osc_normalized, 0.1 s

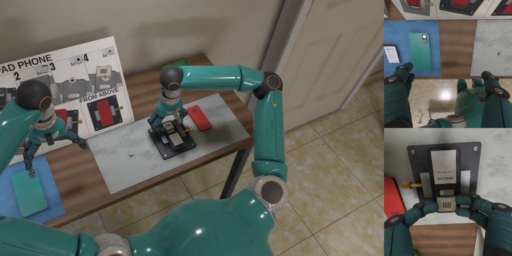R 477 -80 33, 0 1 -100, -6 100 1, 28, tips 0 -25 129, 12 20 130, -12 20 130. L 416 278 158, 0 0 -100, 0 -100 0, 126, tips 0 75 145, 12 -74 147, -12 -74 147. Base. Camera -165 240 1001, 50 -33 -80, -42 -90 10

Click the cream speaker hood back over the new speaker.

[0.000, 0.000, 0.016, 0.000, 0.000, 0.000, 0.80, 0.000, 0.000, 0.000, 0.000, 0.000, 0.000, 0.000, 0.000, 0.000, 0.000, 0.000, 0.000, 0.000, 0.000, 0.000, -1.00, 0.000, 0.000, 0.000, 0.000, 0.000, 0.000, 0.000, 0.000, 0.000, 0.000, 0.000, 0.000]
